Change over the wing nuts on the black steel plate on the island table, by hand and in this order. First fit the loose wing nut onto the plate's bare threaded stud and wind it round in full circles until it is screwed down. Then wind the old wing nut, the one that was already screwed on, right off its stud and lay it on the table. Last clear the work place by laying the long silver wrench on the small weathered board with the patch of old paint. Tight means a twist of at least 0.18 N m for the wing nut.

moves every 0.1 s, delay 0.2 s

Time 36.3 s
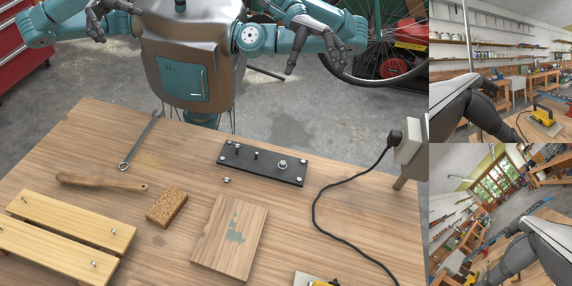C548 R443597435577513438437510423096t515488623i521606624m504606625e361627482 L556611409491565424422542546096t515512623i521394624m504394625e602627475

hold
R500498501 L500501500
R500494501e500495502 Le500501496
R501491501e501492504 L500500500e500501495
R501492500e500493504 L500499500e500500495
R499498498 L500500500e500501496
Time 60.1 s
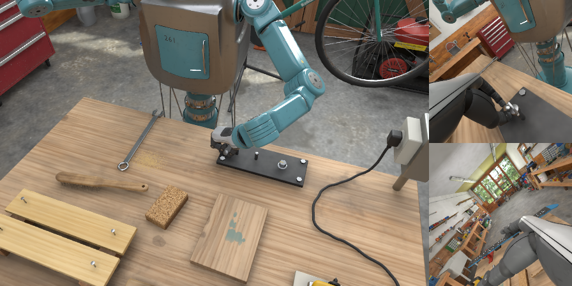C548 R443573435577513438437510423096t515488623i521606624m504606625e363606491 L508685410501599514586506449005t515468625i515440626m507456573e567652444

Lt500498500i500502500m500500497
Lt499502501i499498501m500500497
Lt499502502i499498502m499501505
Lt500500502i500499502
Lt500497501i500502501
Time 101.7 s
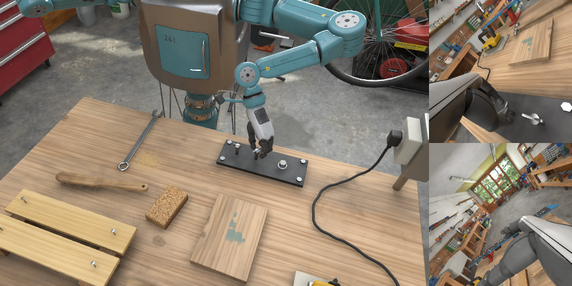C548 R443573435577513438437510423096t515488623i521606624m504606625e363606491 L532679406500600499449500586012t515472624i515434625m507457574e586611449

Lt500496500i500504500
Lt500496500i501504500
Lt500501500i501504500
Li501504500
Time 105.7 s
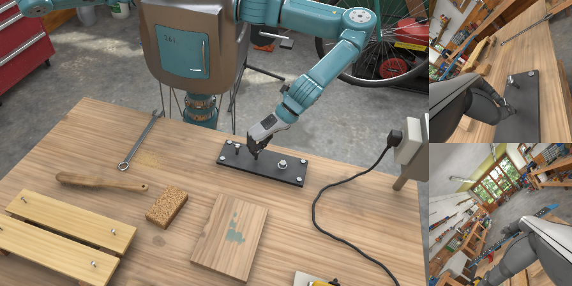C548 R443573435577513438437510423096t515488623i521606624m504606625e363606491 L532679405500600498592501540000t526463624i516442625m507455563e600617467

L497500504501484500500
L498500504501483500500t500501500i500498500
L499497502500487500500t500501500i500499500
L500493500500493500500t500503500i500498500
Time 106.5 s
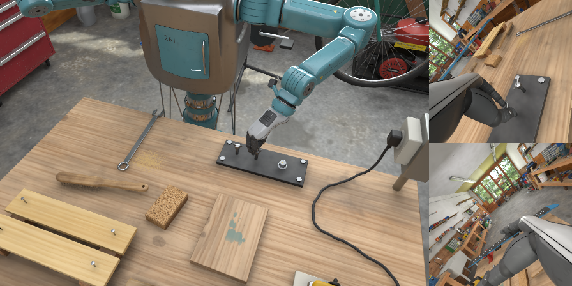C548 R443573435577513438437510423096t515488623i521606624m504606625e363606491 L531677406501600500578500563008t525469624i515436625m507455563e601618470

L493496502500532500500m499500505
L492499503500540500500t498501500m500500505
L491500503500543500500
L491500503500543500500t499500500e480491470
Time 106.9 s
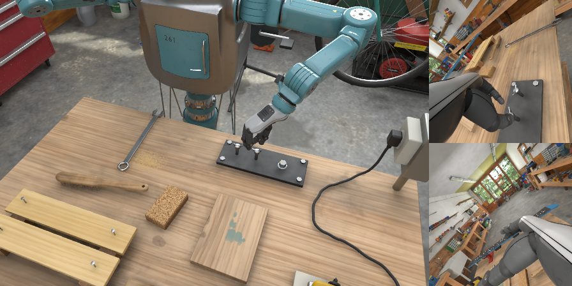C548 R443573435577513438437510423096t515488623i521606624m504606625e363606491 L529673407500600500592500540015t517474624i515432625m506457572e600617467

L491500503500543500500
L491499503500543500500
L491501503500543499500
L491501503500543499500
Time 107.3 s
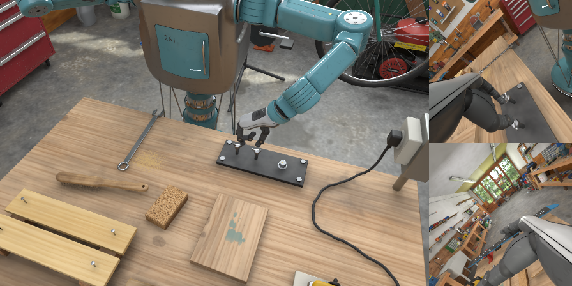C548 R443573435577513438437510423096t515488623i521606624m504606625e363605491 L526673408500600499599500486015t516474624i516432625m507457574e592613454

L491500503500543500500e466495472
L491500503500543500500e465496474
L491500503500543499500e466497478
L491501503500542499500e467498481
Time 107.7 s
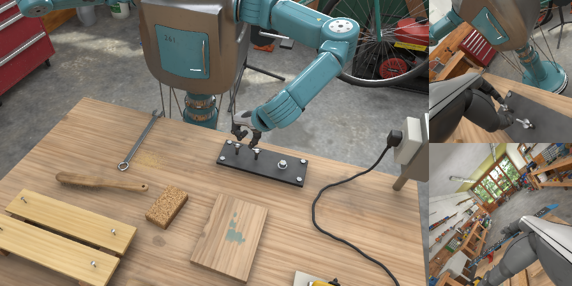C548 R443573435577513438437510423096t515488623i521606624m504606625e363605491 L522673410500600500566500425015t515474624i516432625m507457574e579612442

L492501502500537499500e470496485
L494502503500531500500
L496503502500520500500
L498503501500511500500
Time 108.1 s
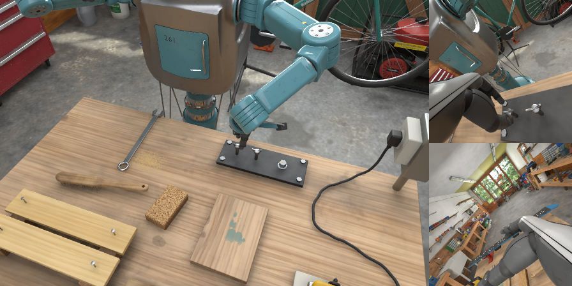C548 R443573435577513438437510423096t515488623i521606624m504606625e363605491 L518673411500600500512500401015t515474624i516432625m507457574e565611434

L499502500
hold
hold
hold
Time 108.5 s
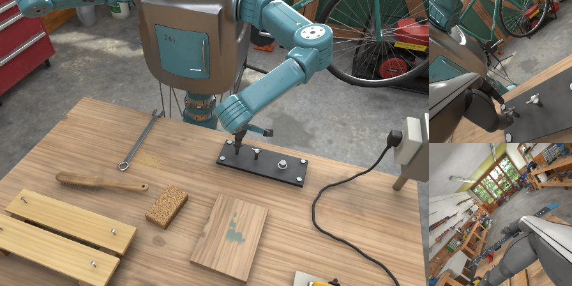C548 R443573435577513438437510423096t515488623i521606624m504606625e363606491 L517674411500600500491500400015t515474624i516432625m507457574e561611432

L500503500
L500506500
L500510500
L500511499
L500510500
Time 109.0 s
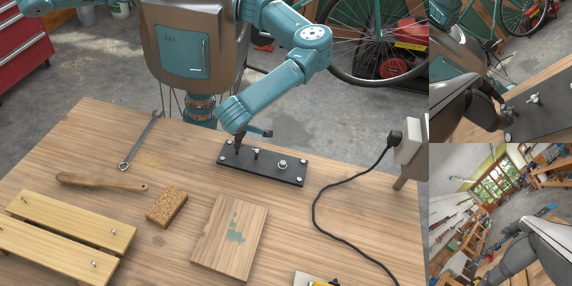C548 R443573435577513438437510423096t515488623i521606624m504606625e363606491 L517675411500600500492500400015t515474624i516432625m507457574e561612432

L500507500
hold
L500501500
Lt500497500i500502500
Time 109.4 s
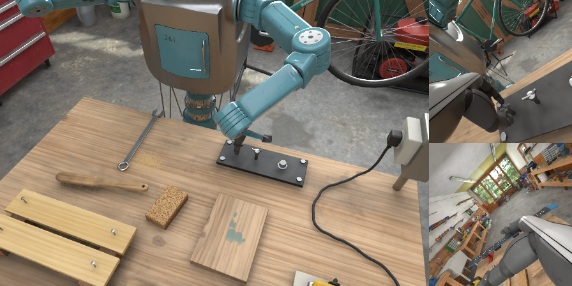C548 R443573435577513438437510423096t515488623i521606624m504606625e363606491 L517679411500600500492500400015t515474624i516432625m507457574e561614432

Lt500495500i500504500
Li500504500
Lt500496500i500504500
Lt500496500i500504500
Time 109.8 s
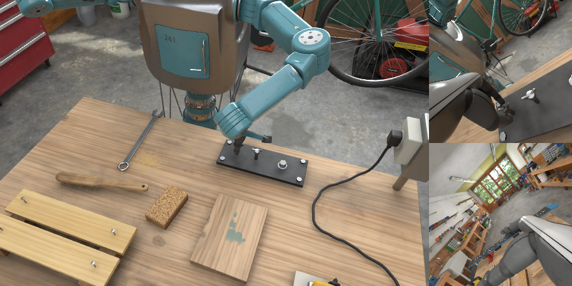C548 R443573435577513438437510423096t515488623i521606624m504606625e363606491 L517680411500600500492500400010t516471624i516434625m507457574e561614432

Lt500496500i500504500
Lt499496500i500505500
Lt499501500i500503500
Lt500493498i501507498m500500499
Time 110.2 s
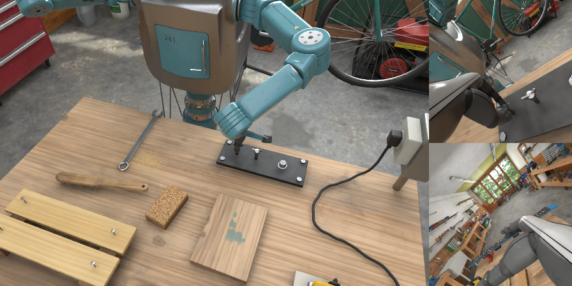C548 R443573435577513438437510423096t515488623i521606624m504606625e363606491 L517680411500600500492500400005t516467625i516439626m507457574e561614432

Lt502485495i503514495m500500497
L500500499500499500500t502479492i503519492
L500500499500494500500i503519492m500500497
L500500500500486500500t502480493i504520492m500500497
L500499500500477500500m500500497e514498506
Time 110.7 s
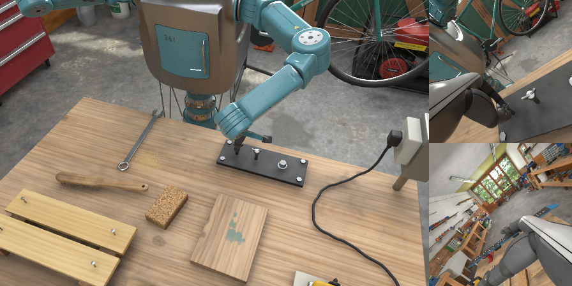C548 R443573435577513438437510423096t515488623i521606624m504606625e363606491 L517680411500600500493500400002t515465624i516441625m507456571e561614432

L500499500500470500500m500500497
L501499500500467500500
L501499500500467500500t504480493m500500497
L500499500500467500500t507480493m500500497e524500514
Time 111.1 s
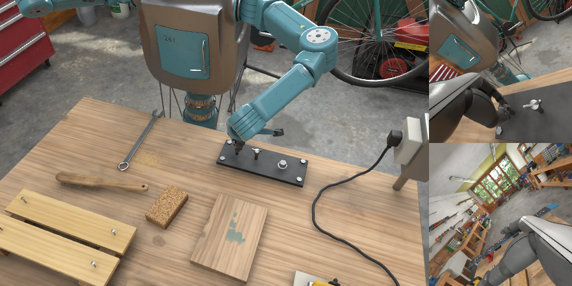C548 R443573435577513438437511423096t515488623i521606624m504606625e363606491 L517680411500600500529500404001t513465624i519441625m507456568e566614434

L499499499500467500500
L499499499499467501500t511480493m500499498
L499499499499467501500
L499499498499473501500t515481493m500499498e519496516
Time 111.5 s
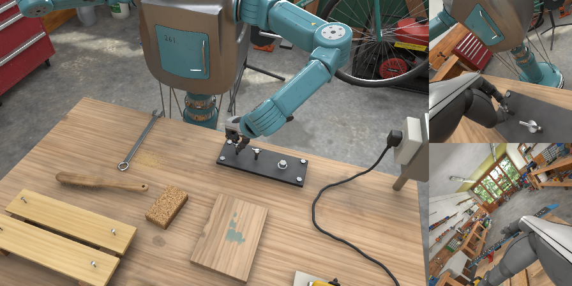C548 R443573435577513438437510423096t515488623i521606624m504606625e363606491 L517680411501600501565500424000t509464623i520442625m507456565e576615440

L499498498500480501500t518481493
L499498497499489501500
L499499498499496500500t519480493i499518492
L499499498
